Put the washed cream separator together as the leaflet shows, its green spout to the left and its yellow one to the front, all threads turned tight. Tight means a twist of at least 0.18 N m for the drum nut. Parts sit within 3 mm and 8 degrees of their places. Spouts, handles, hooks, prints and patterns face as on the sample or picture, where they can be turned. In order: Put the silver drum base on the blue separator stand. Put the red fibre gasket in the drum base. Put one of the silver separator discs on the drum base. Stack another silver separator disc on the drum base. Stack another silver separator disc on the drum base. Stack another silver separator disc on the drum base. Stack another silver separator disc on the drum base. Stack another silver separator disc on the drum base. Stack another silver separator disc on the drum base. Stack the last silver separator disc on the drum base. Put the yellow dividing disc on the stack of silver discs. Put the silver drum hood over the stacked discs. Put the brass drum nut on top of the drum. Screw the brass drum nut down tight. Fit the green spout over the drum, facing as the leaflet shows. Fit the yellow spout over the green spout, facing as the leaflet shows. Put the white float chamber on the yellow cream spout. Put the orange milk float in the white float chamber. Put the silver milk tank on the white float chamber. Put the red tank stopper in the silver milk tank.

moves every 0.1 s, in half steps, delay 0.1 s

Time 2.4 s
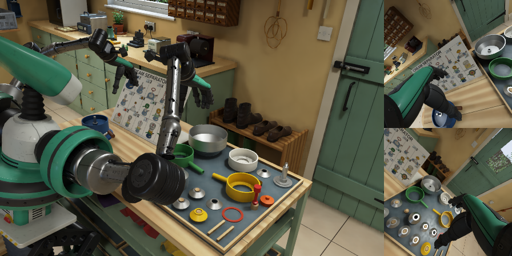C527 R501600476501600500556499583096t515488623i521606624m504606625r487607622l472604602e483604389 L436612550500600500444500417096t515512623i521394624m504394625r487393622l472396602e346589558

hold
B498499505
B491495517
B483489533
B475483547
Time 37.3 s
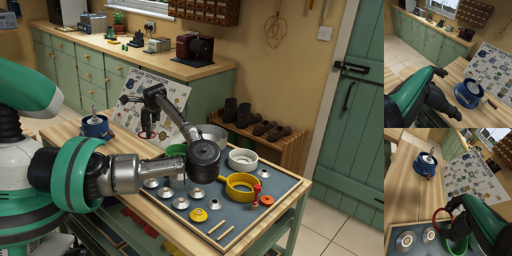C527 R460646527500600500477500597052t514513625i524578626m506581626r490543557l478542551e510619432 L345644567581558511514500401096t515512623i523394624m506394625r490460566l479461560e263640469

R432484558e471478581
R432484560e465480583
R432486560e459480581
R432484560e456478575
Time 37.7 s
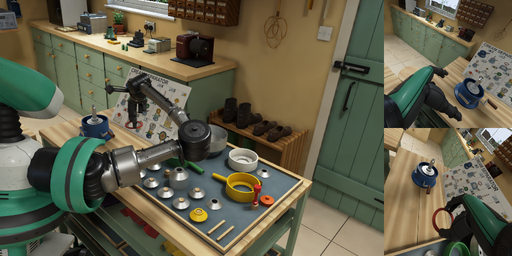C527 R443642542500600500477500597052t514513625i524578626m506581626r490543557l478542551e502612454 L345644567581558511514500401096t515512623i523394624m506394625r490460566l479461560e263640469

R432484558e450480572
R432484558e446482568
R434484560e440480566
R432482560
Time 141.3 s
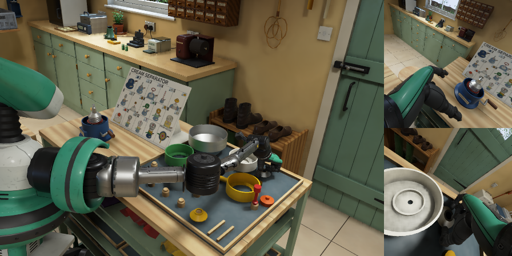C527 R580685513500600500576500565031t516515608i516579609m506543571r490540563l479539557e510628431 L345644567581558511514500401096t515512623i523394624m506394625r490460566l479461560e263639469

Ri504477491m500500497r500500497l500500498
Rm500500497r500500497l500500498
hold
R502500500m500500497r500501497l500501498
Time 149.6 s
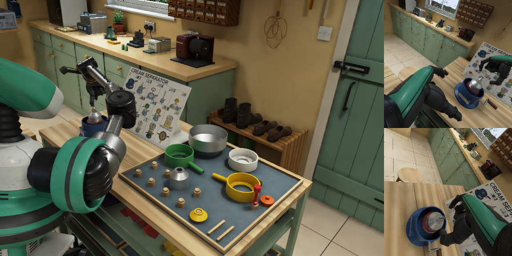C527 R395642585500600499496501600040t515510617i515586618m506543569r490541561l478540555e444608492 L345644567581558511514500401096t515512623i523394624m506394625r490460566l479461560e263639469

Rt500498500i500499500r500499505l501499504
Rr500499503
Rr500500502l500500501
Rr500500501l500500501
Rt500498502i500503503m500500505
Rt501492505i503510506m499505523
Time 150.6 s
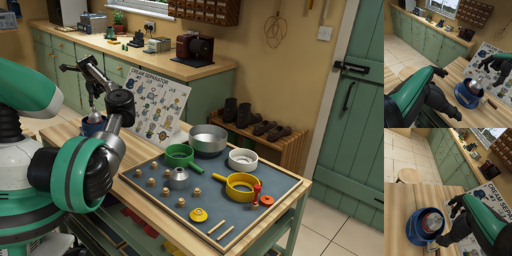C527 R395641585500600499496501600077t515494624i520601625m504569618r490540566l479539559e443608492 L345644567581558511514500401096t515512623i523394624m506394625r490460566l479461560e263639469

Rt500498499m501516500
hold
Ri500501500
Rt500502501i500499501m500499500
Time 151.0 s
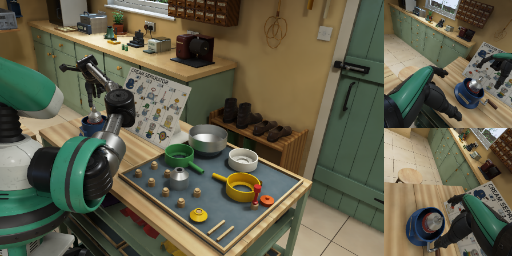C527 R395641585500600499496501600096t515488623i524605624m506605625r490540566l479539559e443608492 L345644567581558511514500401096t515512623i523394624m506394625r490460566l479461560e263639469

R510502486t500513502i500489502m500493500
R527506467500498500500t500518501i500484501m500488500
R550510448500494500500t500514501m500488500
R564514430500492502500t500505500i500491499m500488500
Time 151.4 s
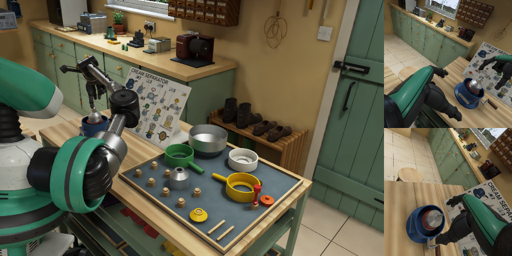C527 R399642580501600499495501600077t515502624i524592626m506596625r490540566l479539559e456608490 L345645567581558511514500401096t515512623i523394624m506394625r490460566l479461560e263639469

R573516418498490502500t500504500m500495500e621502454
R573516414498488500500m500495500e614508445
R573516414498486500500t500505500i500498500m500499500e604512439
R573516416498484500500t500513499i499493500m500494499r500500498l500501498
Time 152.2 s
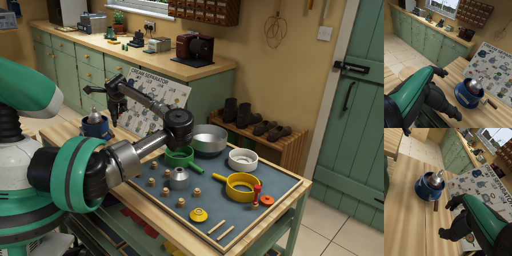C527 R429649546500600500476500597059t515511624i524584625m506585625r490540566l479539559e498615461 L345644567581558511514500401096t515512623i523394624m506394625r490460566l479461560e263639469

R573516416498482500500
R573514416498480500500
R573516416498480500500
R573516418498480502500
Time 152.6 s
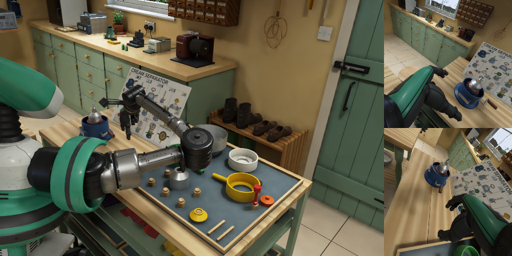C527 R445653527500600500463500593062t515509624i524585625m506585625r490540566l478539560e509621439 L345644567581558511514500401096t515512623i523394624m506394625r490460566l479461560e263639469

R573516418498480502500
R573516418500480500500
R573516418500480500500
R573516418498480500500e489516390
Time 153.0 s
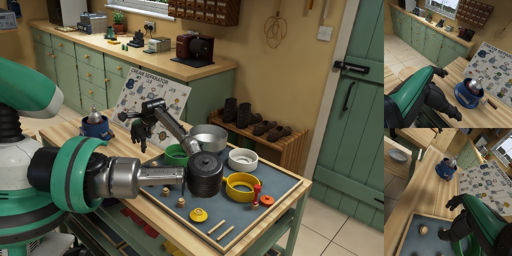C527 R458656512500600500452500588062t515509624i524585625m506585625r490540566l478539560e511624419 L345644567581558511514500401096t515512623i523394624m506394625r490460566l479461560e263639469

R573516418498480500500e481520397
R575516418498482500500e473522403
R575514418500482500500e467520411
R575516418500482500500e464522423
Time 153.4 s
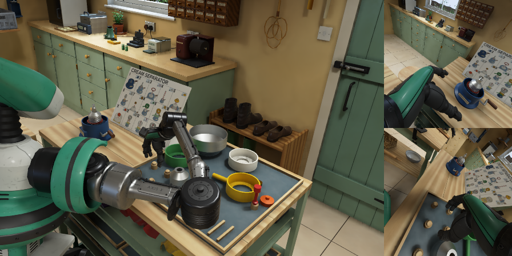C527 R475660492500600500439500579062t515509624i524585625m506585625r490540566l478539560e505629391 L345644567581558511514500401096t515512623i523394624m506394625r490460566l479461560e263639469

R575516418500482500500e462516431
R575516418498482500500e464514441
R575516418498484500500
R576514420500486500500
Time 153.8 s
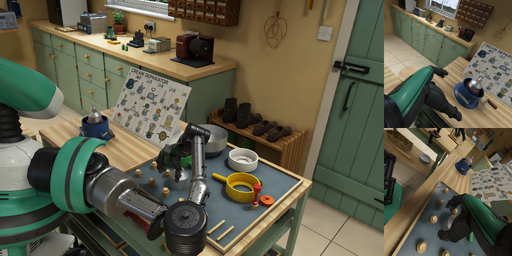C527 R489664476500600500430500572062t515509624i524585625m506585625r490540566l478539560e499632380 L345644567581558511514500401096t515512623i523394624m506394625r490460566l479461560e263639469

R577516418500486500500
R577518416498486500500
R572518422498488500500e481506479
R566518430498490500500e486510488
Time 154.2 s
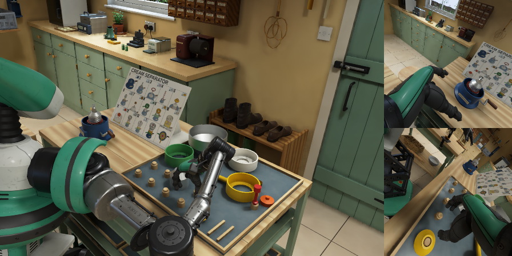C527 R504667458500600500423500564062t515509624i524585625m506585625r490540566l478539560e492633372 L345644567581558511514500401096t515512623i523394624m506394625r490460566l479461560e263639469

R550520446498492500500
R531522467
R516516485
hold
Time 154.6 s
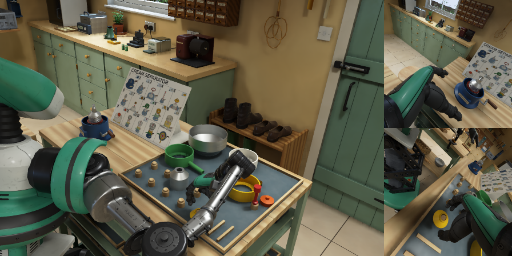C527 R515672446499600500420500560062t515509624i524585625m506585625r490540566l478539560e489635369 L345644567581558511514500401096t515512623i523394624m506394625r490460566l479461560e263639469

R502502498
hold
hold
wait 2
R492510510502498500500
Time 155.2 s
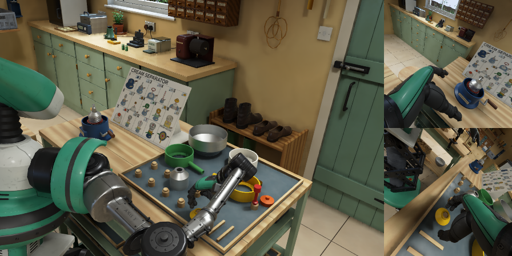C527 R515673446500600499420500560062t515509624i524585625m506585625r490540566l478539560e489635369 L345644567581558511514500401096t515512623i523394624m506394625r490460566l479461560e263639469

R483520519504498502500
R485528518
R490532510502502502500
R496530504
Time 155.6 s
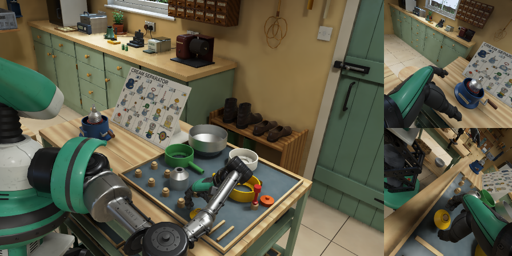C527 R513677449499600501419498559062t515509624i524585625m506585625r490540566l478539560e489635369 L345644567581558511514500401096t515512623i523394624m506394625r490460566l479461560e263639469

R498522500
R500510500
hold
hold
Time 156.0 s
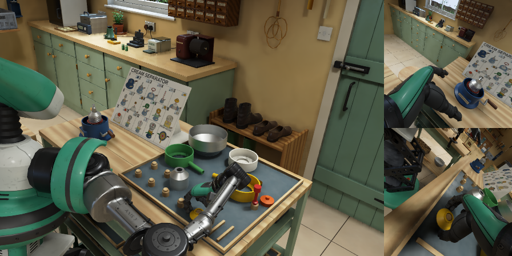C527 R512681449498600501420498560062t515509624i524585625m506585625r490540566l478539560e489636369 L345644567581558511514500401096t515512623i523394624m506394625r490460566l479461560e263639469

Rt500504500i500496500m500497500
Rt500506500i500494500m500495500
hold
Rt500504500i500495500m500495500
Rt500500499i500499500m500500501
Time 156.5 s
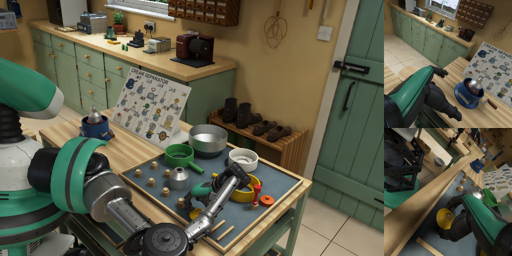C527 R512681449498600502420498560054t515513624i524581625m506581625r490540566l478539560e489636369 L345644567581558511514500401096t515512623i523394624m506394625r490460566l479461560e263639469

Rt500504500i500498500m500499500r500500498l501500499
Ri500499500r500500497l501500497
Rt500506500i500498500m500498499r500500497
Ri500497500r500500497l500500497
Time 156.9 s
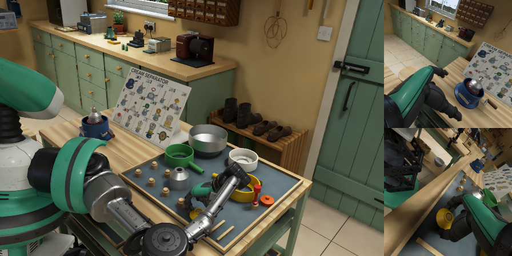C527 R512681449498600502420498560053t515513624i524581625m506580625r490540565l479539559e489636369 L345644567581558511514500401096t515512623i523394624m506394625r490460566l479461560e263639469

Rm500498500l500501498
Rt501504500r500501498
R500496500
R500480500
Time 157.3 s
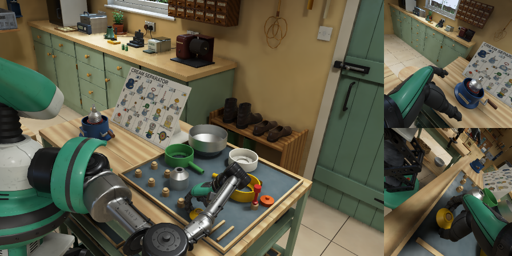C527 R512681449498600502420498560052t515513624i524581625m506580625r490541561l479540555e489636369 L345644567581558511514500401096t515512623i523394624m506394625r490460566l479461560e263639469

R496460504
R483440517500502500500
R469428535500506500500e514500514
R452432555498508500500
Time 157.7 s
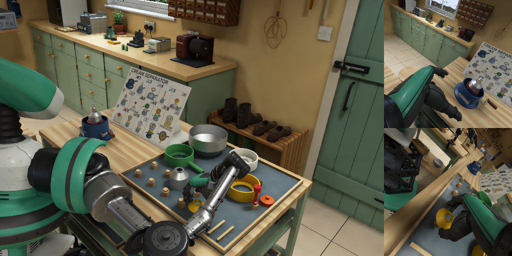C527 R509669453499600502421498561052t515513625i524580625m506580625r490541561l479540555e490635370 L345644567581558511514500401096t515512623i523394624m506394625r490460566l479461560e263639469

R440446566498508500500
R432460574500508500500
R428468578502510500500
R428474580500512500500
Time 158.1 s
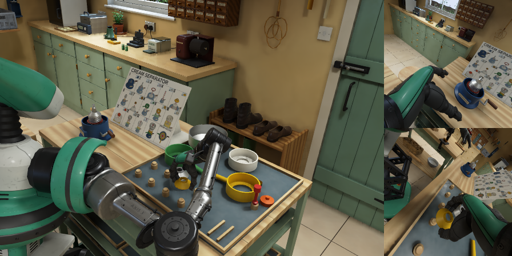C527 R497660467499600501425499566052t515513625i524580625m506580625r490541561l479540555e495633375 L345644567581558511514500401096t515512623i523394624m506394625r490460566l479461560e263639469

R428480580500512500500
R427482582502512500500
R427480582502512502500
R427480582500514502500
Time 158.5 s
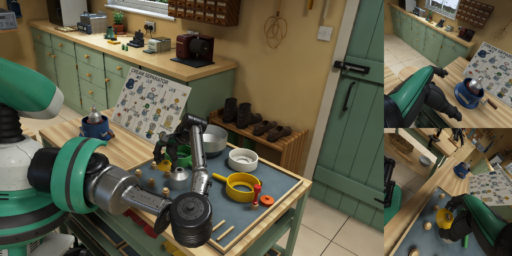C527 R482656484499600501431499572052t515513625i524580625m506580625r490541561l479540555e503629387 L345644567581558511514500401096t515512623i523394624m506394625r490460566l479461560e263639469

R427482582500514500500
R427482582502514498500
R429480582502514500500
R429480584502514500500
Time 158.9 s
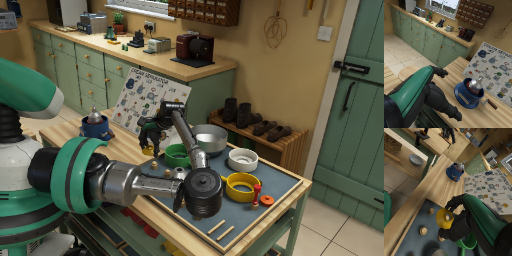C527 R464651504499600500439499579052t515513625i524580625m506580625r490541561l479540555e511624412 L345644567581558511514500401096t515512623i523394624m506394625r490460566l479461560e263639469

R429482584502514500500e504480614
R429480584502516498500e493476612
R429478582502516498500e483472610
R427482582500514500500
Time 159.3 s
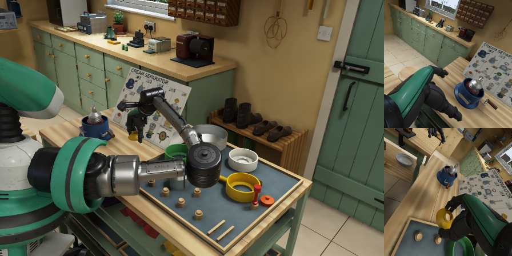C527 R450647520499600500447499585052t515513625i524580625m506580625r490541561l479540555e510621430 L345644567581558511514500401096t515512623i523394624m506394625r490460566l479461560e263639469

R429482584502514500500
R429482584502514498500
R429480584502514498500
R429480584502514498500
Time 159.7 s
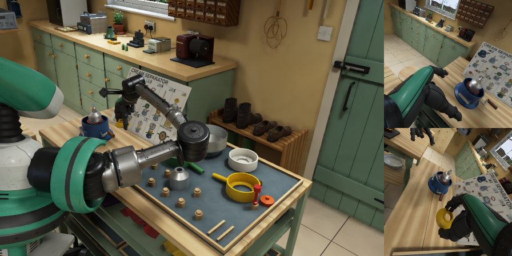C527 R433643540499600500457500590052t515513625i524580625m506580625r490541561l479540555e500615458 L345644567581558511514500401096t515512623i523394624m506394625r490460566l479461560e263639469

R429480584502514500500e431472584
R431480584502514500500e426470576
R431480586502514498500
R429482586502512498500
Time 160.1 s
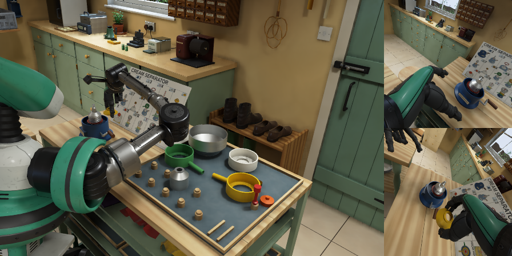C527 R417638558499600500466500594052t515513625i524580625m506580625r490541561l479540555e484609476 L345644567581558511514500401096t515512623i523394624m506394625r490460566l479461560e263639469

R429484586502510498500
R429488586502510498500
R429496584502510500500
R438512576502510500500
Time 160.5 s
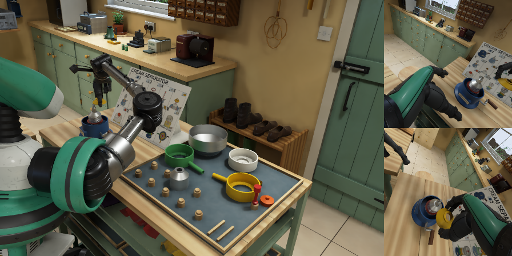C527 R401636576499600499472501596052t515513625i524580625m506580625r490541561l479540555e460607488 L345644567581558511514500401096t515512623i523394624m506394625r490460566l479461560e263639469

R450528564
R471534541502504498500
R489532520502504498500e476508505
R502520508
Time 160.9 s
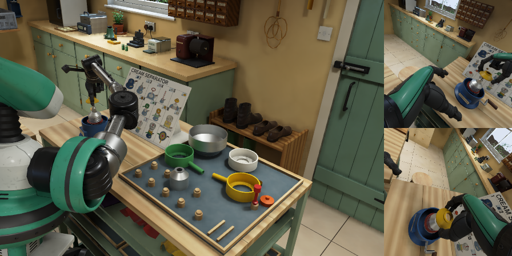C527 R394641584500600499475501597052t515513625i524580625m506580625r490541561l479540555e446610492 L345645567581558511514500401096t515512623i523394624m506394625r490460566l479461560e263639469

hold
R502498500502500500500
hold
hold
